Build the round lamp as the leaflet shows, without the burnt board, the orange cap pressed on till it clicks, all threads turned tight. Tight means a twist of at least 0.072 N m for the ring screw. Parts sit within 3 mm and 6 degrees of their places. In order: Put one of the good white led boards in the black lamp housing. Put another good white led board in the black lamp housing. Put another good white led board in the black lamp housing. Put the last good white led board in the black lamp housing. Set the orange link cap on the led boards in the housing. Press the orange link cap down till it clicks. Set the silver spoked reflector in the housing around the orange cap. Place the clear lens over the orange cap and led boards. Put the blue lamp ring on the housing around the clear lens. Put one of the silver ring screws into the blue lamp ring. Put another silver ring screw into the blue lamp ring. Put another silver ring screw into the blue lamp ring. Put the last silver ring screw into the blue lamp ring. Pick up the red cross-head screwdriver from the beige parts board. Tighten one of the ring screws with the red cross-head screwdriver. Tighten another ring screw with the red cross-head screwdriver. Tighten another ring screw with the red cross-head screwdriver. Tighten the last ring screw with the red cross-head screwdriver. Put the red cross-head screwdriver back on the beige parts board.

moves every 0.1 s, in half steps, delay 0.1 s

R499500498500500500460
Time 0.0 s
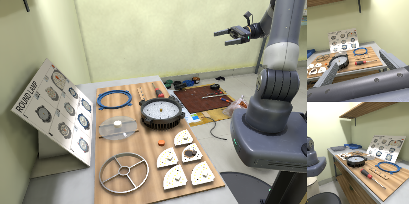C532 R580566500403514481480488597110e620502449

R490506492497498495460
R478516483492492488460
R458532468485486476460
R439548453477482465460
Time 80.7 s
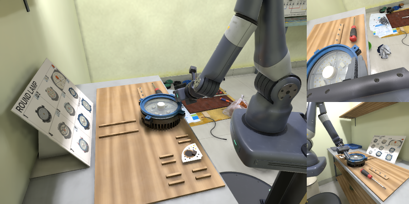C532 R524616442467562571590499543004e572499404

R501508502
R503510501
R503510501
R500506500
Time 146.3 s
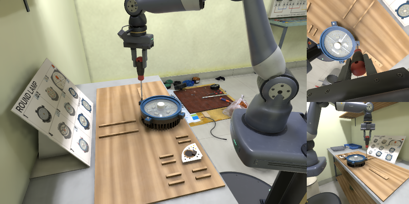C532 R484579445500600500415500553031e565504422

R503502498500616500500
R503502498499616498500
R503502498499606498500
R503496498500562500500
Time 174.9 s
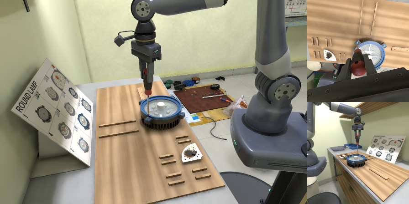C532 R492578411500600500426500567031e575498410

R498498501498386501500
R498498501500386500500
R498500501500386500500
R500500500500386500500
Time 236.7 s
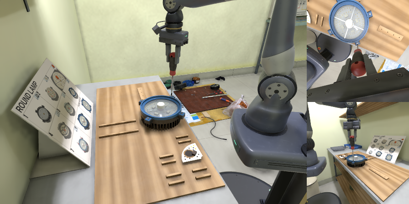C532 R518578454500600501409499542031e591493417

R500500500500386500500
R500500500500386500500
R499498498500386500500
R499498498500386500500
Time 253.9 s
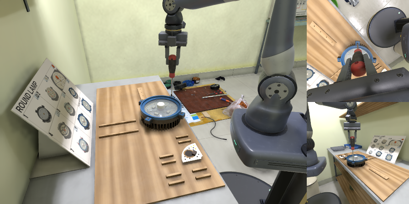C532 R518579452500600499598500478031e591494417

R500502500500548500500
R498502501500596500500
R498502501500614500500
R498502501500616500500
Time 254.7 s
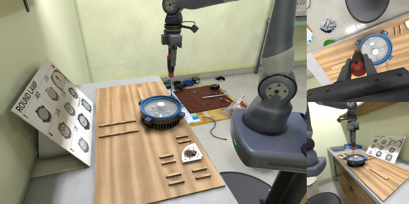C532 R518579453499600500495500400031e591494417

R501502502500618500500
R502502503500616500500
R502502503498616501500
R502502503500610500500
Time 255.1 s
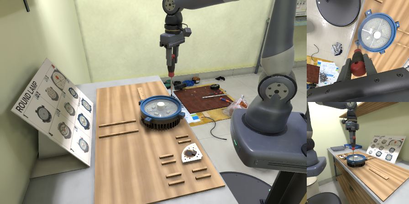C532 R518579454499600500421500439031e591494418

R501502502500584500500
R503502501500556500500
R503502501500542500500
R502502499500540500500
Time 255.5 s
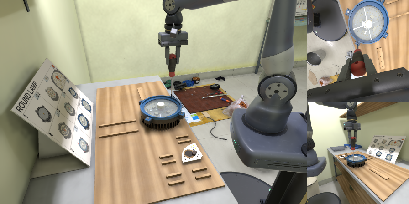C532 R518579454500600500401500483031e591494418

R500502500500540500500
R500502500500538500500
R501502502500540500500
R503502501500540500500
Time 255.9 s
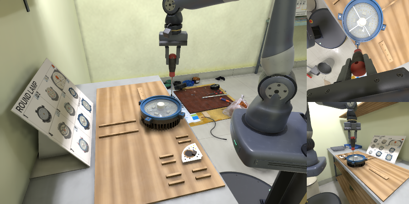C532 R518579454500600500401500512031e591494418

R502502499500538500500
R502502499500538500500
R502502499500540500500
R502502499500546500500
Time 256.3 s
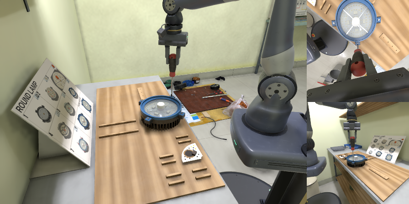C532 R519579454500600500408500539031e591494418

R502502499500570500500
R502502499500598500500
R502502499500612500500
R503502498500616500500
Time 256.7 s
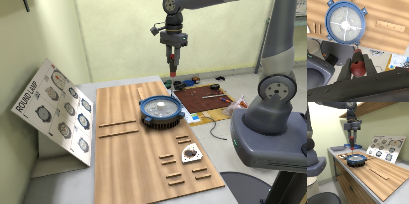C532 R519580453501600500450500587031e591494417

R503502498500618500500
R501502497500610500500
R502496499500560500500
R500490500500504500500
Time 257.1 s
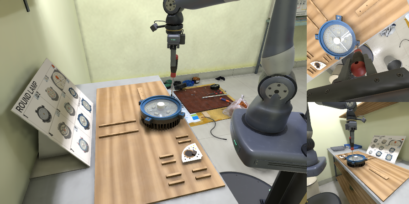C532 R519579453501600500517500599031e591494417

R501490502500446500500
R501494502500404500500
R499498503501388502500
R499498503501382502500
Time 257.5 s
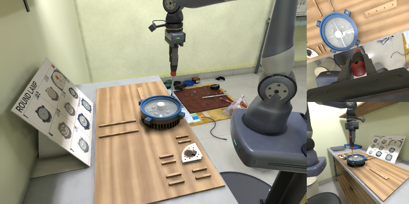C532 R519578453500600500459500591031e592493417

R499498503500382500500
R498498501500388500500
R498500501500416500500
R500500500500444500500
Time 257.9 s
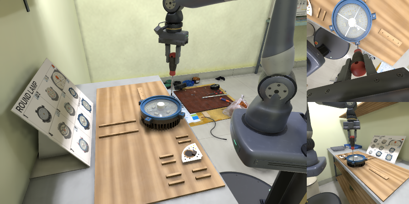C532 R518578454500600501407500536031e591493417

R500498500500458500500
R500498500500462500500
R500498500500462500500
R501500502500462500500
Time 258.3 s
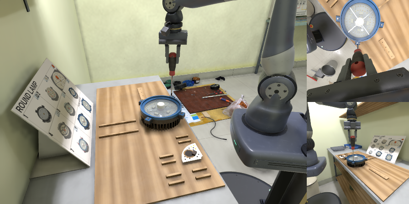C532 R518578454500600501400500506031e591494417

R501500502500462500500
R500500500500462500500
R500498500500460500500
R500498500500462500500
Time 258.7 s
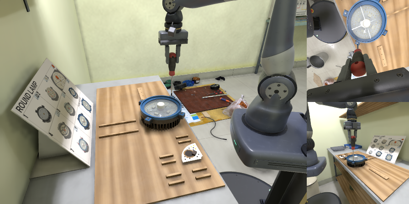C532 R518578454500600501403500477031e591494417

R500498500500462500500
R500500500500456500500
R499500498500430500500
R499500498500400500500
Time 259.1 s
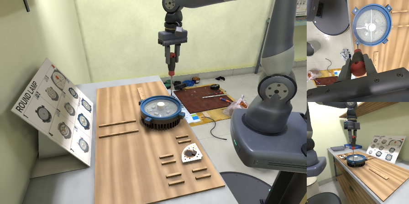C532 R518578454500600501419500442031e591494417

R501498497500386500500
R501500497500392500500
R502506499500430500500
R501512502
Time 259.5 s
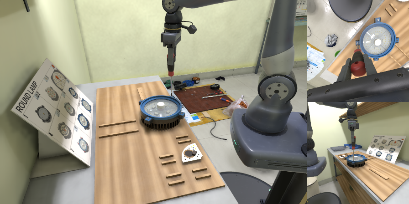C532 R518579453500600500476500403031e591494417

R501508502500496500500
hold
hold
R501502502500544500500
R501502502500588500500
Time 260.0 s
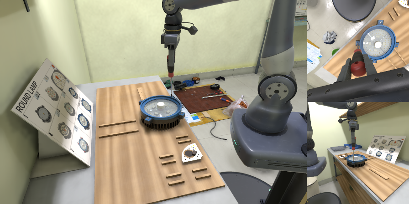C532 R518580453500600500475500403031e590494418

R502504503500604500500
R502504503500606500500
R502504503500606500500
R503504501500604500500
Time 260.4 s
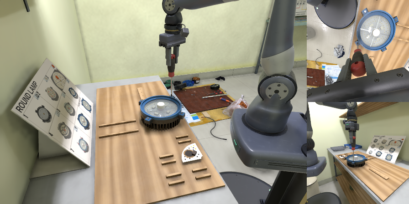C532 R518580454500600500415500447031e590494418

R503504501500580500500
R503504501500552500500
R501504502500538500500
R501504502500536500500
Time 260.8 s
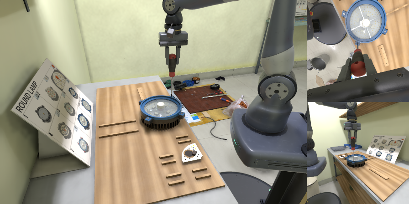C532 R518580454500600500400500495031e591494418

R502504499500538500500
R502504499500538500500
R502504499500536500500
R503504501500536500500
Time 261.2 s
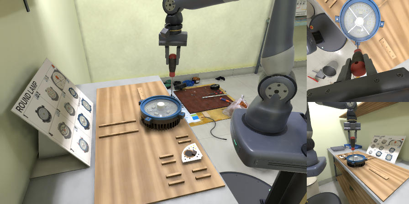C532 R518580454500600500402500522031e591494418

R503504501500536500500
R502504499500538500500
R500504500500538500500
R500500500500486500500
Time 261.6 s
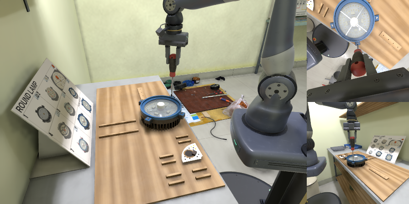C532 R519580454500600500411500546031e591494418

hold
hold
hold
hold
R503502501500534500500
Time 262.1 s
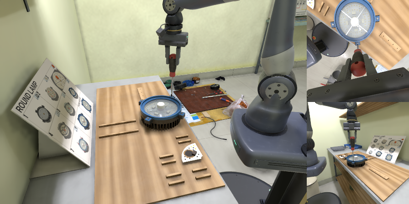C532 R519580454500600500407500537031e591494418

R503504501500562500500
R503504501500546500500
R500504500500518500500
hold
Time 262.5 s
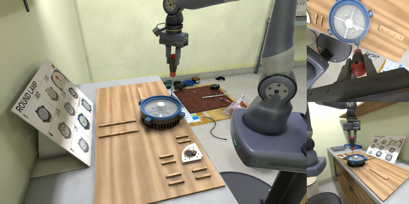C532 R519580454500600500422500562031e591494418

hold
R500502500500494500505
R500500500500488500500
R500494500500490500500
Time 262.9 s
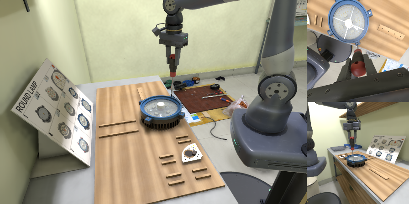C532 R519580454500600500420500560031e591494418

R501486502
R499478510503494498500
R493478523507486496500
R482500550518472491500
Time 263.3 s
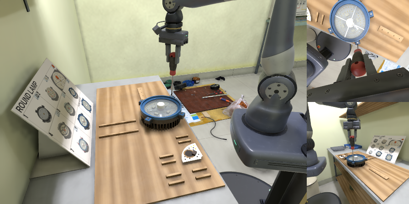C532 R518576455501600502417500555031e590494418

R473528577527456487500
R464548599536444486500
R457558615543436489500
R454558617546434494500
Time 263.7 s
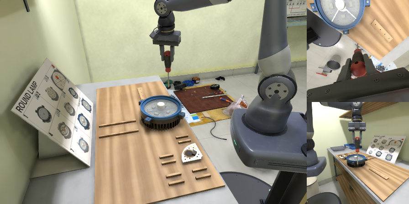C532 R511583473506597525403500523031e579498424

R452556611545438500500
R458554593540446503500
R468552568529458505500
R487554520511476502500
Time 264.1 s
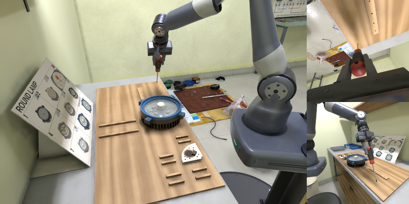C532 R502596494489585552402500480031e571502430

R505556478493490497500
R512554452480498494500
R515562445468500494500
R515568450464500492500
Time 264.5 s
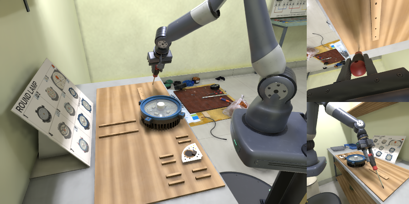C532 R502607489488588546404500473032e568504431

R515562453464500492500
R511554462470500493500
R508544471475500495500
R506538480480500494500
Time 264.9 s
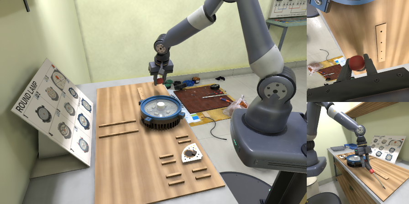C532 R505620480493597524404500473032e564507435

R505532485482500495500
R504530488483500496500
R505530490485500498500
R504530491486500497500
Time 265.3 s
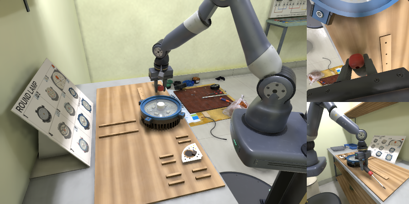C532 R506627477496599512404500473032e561511439

R502530492485500495500
R503526493486500497500
R504522495489500498500
R502512496
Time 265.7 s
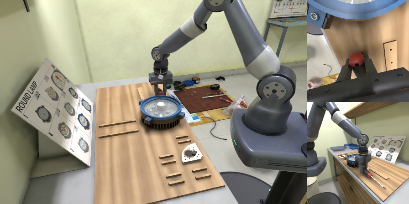C532 R506633475499600502404499473032e557515442

R502504499497500499500
R502498499497500499500
hold
hold
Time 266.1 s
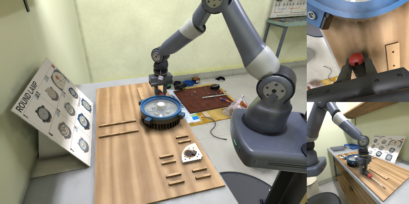C532 R506634475500600500404500473031e557515443

R500500500500500500515
hold
hold
hold
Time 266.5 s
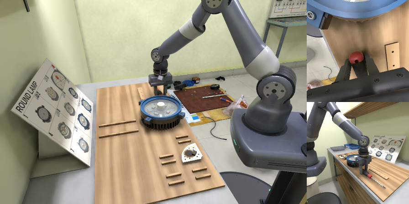C532 R506635475500600500404500473046e557515443

R503496501
R503484501
R503468498
R505448497
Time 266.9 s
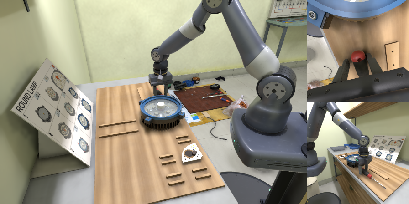C532 R506632475500600500404500473046e558514442

R508434495
R515426490
R520426487
R524434485
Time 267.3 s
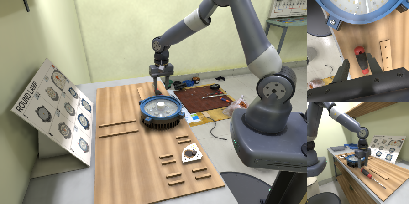C532 R508618474500600500404500473046e566506436

R522446486
R517462489
R510476494
R506490498
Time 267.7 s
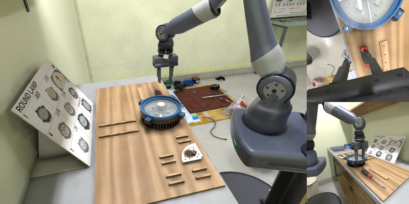C532 R512608471500600500404500473046e572502432

hold
hold
hold
hold
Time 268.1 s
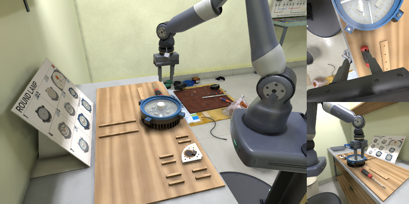C532 R513607471500600500404500473046e573502432

hold
hold
hold
hold
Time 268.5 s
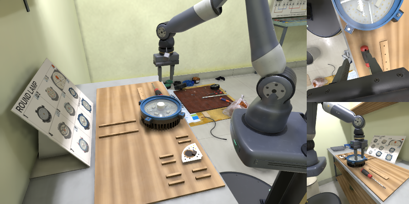C532 R512607471500600500404500473046e573502432

hold
hold
hold
hold
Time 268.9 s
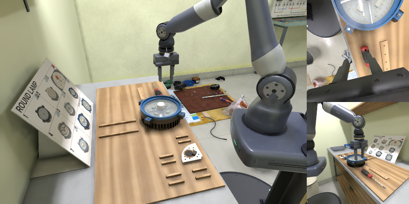C532 R512607471500600500404500473046e573502432

done
